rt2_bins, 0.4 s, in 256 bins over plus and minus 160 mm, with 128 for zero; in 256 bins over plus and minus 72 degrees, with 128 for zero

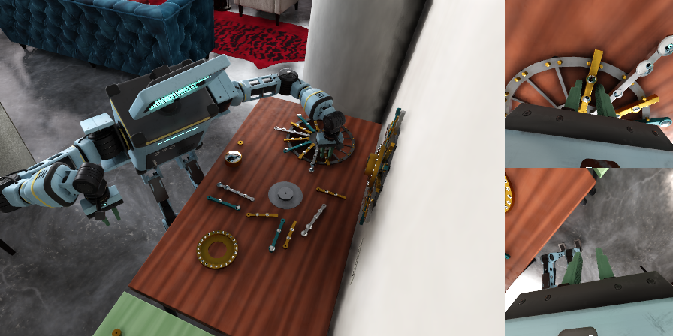R 356 -344 198, 1 0 -100, 0 -100 0, 26. L 433 595 20, 0 0 -100, -51 -86 0, 26. Base. Camera 1120 -301 1120, -55 38 -74, 57 82 0

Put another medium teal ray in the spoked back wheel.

0 128 128 128 128 128 128 195 129 125 148 128 128 128 195 128 128 128
